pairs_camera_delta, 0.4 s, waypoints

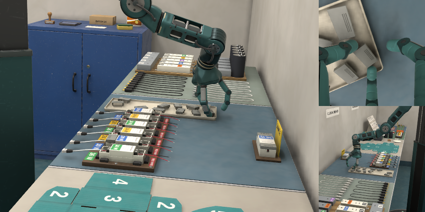R 176 10 1533, 21 93 30, 57 14 -81, 53, tips 0 -34 152, 31 18 152, -31 18 152. Base. Camera 462, 5 -96 -28

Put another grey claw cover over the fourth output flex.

position x=+0 y=+2 z=+1 rotation rx=+0.0 ry=+0.0 rz=-0.1 grip=-9 thumb thumb_x=+0 thumb_y=+2 thumb_z=+0 index index_x=-5 index_y=-3 index_z=+0 middle middle_x=+1 middle_y=-1 middle_z=+0 | base forward=+0 left=+0 turn_left=+0.0
